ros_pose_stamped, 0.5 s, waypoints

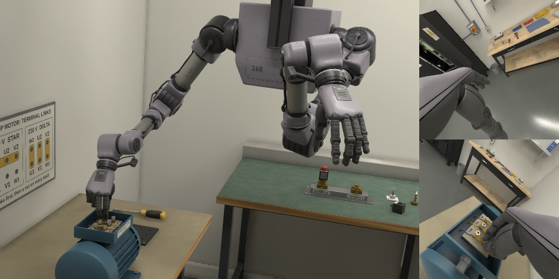R 354 -430 215, -1 0 -100, 95 31 -1, 0, tips 15 40 123, 21 56 126, 5 54 125, -12 42 56, -27 39 53. L 565 263 599, 0 0 -100, -80 -61 0, 96, tips 15 12 123, 26 -105 124, 5 -106 125, -16 -106 122, -40 -102 103. Base. Camera 1638 436 883, -89 -37 -26, -40 91 7
right_pose: {position: {x: 0.3543, y: -0.4296, z: 0.2148}, orientation: {x: -0.589, y: -0.808, z: 0.002, w: 0.003}}
right_gripper: {position: 0.0000}
right_thumb: {thumb_x: 0.0153, thumb_y: 0.0404, thumb_z: 0.1229}
right_index: {index_x: 0.0212, index_y: 0.0558, index_z: 0.1256}
right_middle: {middle_x: 0.0050, middle_y: 0.0536, middle_z: 0.1251}
right_ring: {ring_x: -0.0117, ring_y: 0.0417, ring_z: 0.0564}
right_little: {little_x: -0.0274, little_y: 0.0385, little_z: 0.0525}
left_pose: {position: {x: 0.5646, y: 0.2628, z: 0.5993}, orientation: {x: 0.896, y: -0.444, z: 0.001, w: 0.000}}
left_gripper: {position: 0.0960}
left_thumb: {thumb_x: 0.0150, thumb_y: 0.0120, thumb_z: 0.1231}
left_index: {index_x: 0.0259, index_y: -0.1054, index_z: 0.1244}
left_middle: {middle_x: 0.0050, middle_y: -0.1062, middle_z: 0.1253}
left_ring: {ring_x: -0.0161, ring_y: -0.1063, ring_z: 0.1217}
left_little: {little_x: -0.0397, little_y: -0.1020, little_z: 0.1032}
base: {forward: 0.0000, left: 0.0000, turn_left: 0.000}

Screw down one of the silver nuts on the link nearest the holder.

right_pose: {position: {x: 0.3566, y: -0.4264, z: 0.2146}, orientation: {x: -0.885, y: -0.465, z: -0.001, w: -0.001}}
right_thumb: {thumb_x: 0.0166, thumb_y: 0.0559, thumb_z: 0.1167}
right_index: {index_x: 0.0201, index_y: 0.0458, index_z: 0.1213}
right_middle: {middle_x: 0.0050, middle_y: 0.0441, middle_z: 0.1200}
right_ring: {ring_x: -0.0116, ring_y: 0.0427, ring_z: 0.0558}
right_little: {little_x: -0.0276, little_y: 0.0405, little_z: 0.0507}
left_pose: {position: {x: 0.5644, y: 0.2628, z: 0.5990}, orientation: {x: 0.896, y: -0.444, z: 0.001, w: 0.000}}
base: {forward: -0.0001, left: 0.0000, turn_left: 0.000}
